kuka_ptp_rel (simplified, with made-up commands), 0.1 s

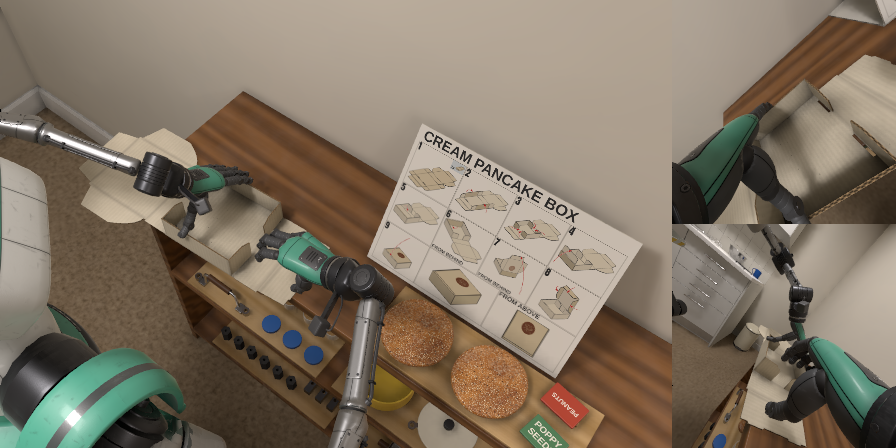R joints 38 47 -34 97 115 -69 -72, 457 -103 866, -1 49 -87, -3 87 49, 71, tips 15 6 124, 21 89 125, 4 93 125, -12 93 121, -27 87 110. L joints 89 48 -101 112 42 -65 78, 507 120 803, -6 0 -100, -100 2 6, 96, tips 18 38 105, 26 -144 96, 5 -154 102, -18 -146 97, -31 -125 84. Torso joints 221. Base. Camera 13 -578 1948, 45 35 -82, 61 -79 0

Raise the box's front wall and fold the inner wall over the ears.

R: PTP_REL {A1 -0.93, A2 -0.25, A3 0.27, A4 -1.07, A5 0.52, A6 -0.42, A7 -1.85}
R: GRIP(50.7)
R: SET_thumb({thumb_x 0.4, thumb_y 2.3, thumb_z -0.2})
R: SET_index({index_x 0.0, index_y -4.4, index_z -0.2})
R: SET_middle({middle_x 0.0, middle_y -3.8, middle_z 0.0})
R: SET_ring({ring_x 0.0, ring_y -3.9, ring_z 0.0})
R: SET_little({little_x 0.1, little_y -2.0, little_z -0.1})
